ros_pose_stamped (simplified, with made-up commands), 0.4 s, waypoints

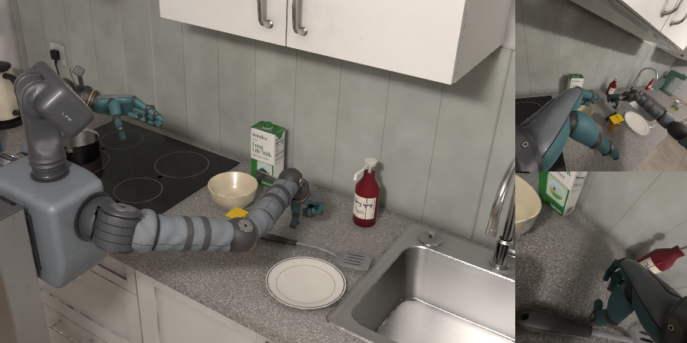R 638 -274 37, 0 2 -100, 100 5 0, 25, tips 16 20 106, 16 75 107, 6 44 75, -10 40 66, -21 39 59. L 395 77 326, -10 -83 -54, -97 19 -11, 96, tips 15 12 123, 21 -106 124, 4 -106 125, -13 -107 122, -28 -104 102. Camera -633 -1029 1042, 71 50 -50, 58 -81 1
right_pose: {position: {x: 0.6382, y: -0.2735, z: 0.0372}, orientation: {x: -0.688, y: -0.726, z: -0.006, w: 0.006}}
right_gripper: {position: 0.0247}
right_thumb: {thumb_x: 0.0160, thumb_y: 0.0195, thumb_z: 0.1064}
right_index: {index_x: 0.0164, index_y: 0.0746, index_z: 0.1074}
right_middle: {middle_x: 0.0059, middle_y: 0.0439, middle_z: 0.0747}
right_ring: {ring_x: -0.0100, ring_y: 0.0402, ring_z: 0.0659}
right_little: {little_x: -0.0213, little_y: 0.0392, little_z: 0.0592}
left_pose: {position: {x: 0.3955, y: 0.0767, z: 0.3258}, orientation: {x: 0.536, y: -0.695, z: 0.340, w: 0.337}}
left_gripper: {position: 0.0960}
left_thumb: {thumb_x: 0.0150, thumb_y: 0.0120, thumb_z: 0.1231}
left_index: {index_x: 0.0211, index_y: -0.1056, index_z: 0.1242}
left_middle: {middle_x: 0.0040, middle_y: -0.1062, middle_z: 0.1253}
left_ring: {ring_x: -0.0126, ring_y: -0.1069, ring_z: 0.1215}
left_little: {little_x: -0.0282, little_y: -0.1044, little_z: 0.1022}

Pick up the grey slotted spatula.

right_pose: {position: {x: 0.5675, y: -0.2759, z: 0.0361}, orientation: {x: -0.628, y: -0.777, z: -0.024, w: 0.027}}
right_gripper: {position: 0.0249}
right_thumb: {thumb_x: 0.0159, thumb_y: 0.0187, thumb_z: 0.1062}
right_index: {index_x: 0.0162, index_y: 0.0749, index_z: 0.1072}
right_middle: {middle_x: 0.0059, middle_y: 0.0439, middle_z: 0.0746}
right_ring: {ring_x: -0.0101, ring_y: 0.0406, ring_z: 0.0659}
right_little: {little_x: -0.0211, little_y: 0.0392, little_z: 0.0591}
left_pose: {position: {x: 0.3951, y: 0.0759, z: 0.3262}, orientation: {x: 0.536, y: -0.696, z: 0.340, w: 0.336}}
